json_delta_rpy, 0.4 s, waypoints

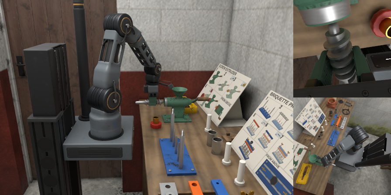R 281 268 908, 0 -1 -100, 4 -100 1, 37. Base. Camera 213 -995 1366, 3 95 -32, 100 -3 1

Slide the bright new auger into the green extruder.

{"arm": {"position": {"x": 10.9, "y": 2.4, "z": 1.3}, "rotation": {"roll": 0.3, "pitch": 0.0, "yaw": 0.1}, "grip": 0.00}}
